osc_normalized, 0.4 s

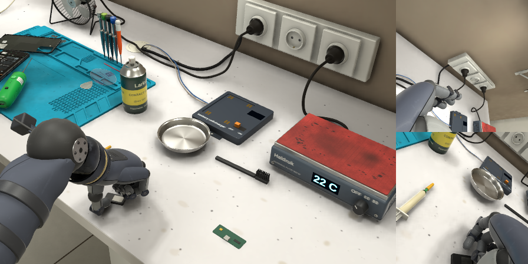R 489 -6 -5, -3 3 -100, 67 74 0, 15, tips 17 26 106, 17 68 107, 6 43 74, -10 40 66, -21 39 60. L 440 392 240, 67 -75 2, -69 -60 41, 96, tips 15 12 123, 21 -106 124, 4 -106 125, -13 -107 122, -28 -104 102. Camera 564 -576 568, 8 79 -61, 100 -9 2

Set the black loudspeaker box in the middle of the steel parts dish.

[0.000, 0.000, 0.000, 0.000, 0.000, 0.000, 0.83, 0.006, 0.032, -0.003, 0.010, -0.034, -0.004, 0.000, 0.000, 0.000, 0.000, 0.000, 0.000, 0.000, 0.000, 0.000, 0.000, 0.000, 0.000, 0.000, 0.000, 0.000, -1.00, 0.000, 0.000, 0.000, 0.000, 0.000, 0.000, 0.000, 0.000, 0.000, 0.000, 0.000, 0.000, 0.000, 0.000, 0.000]
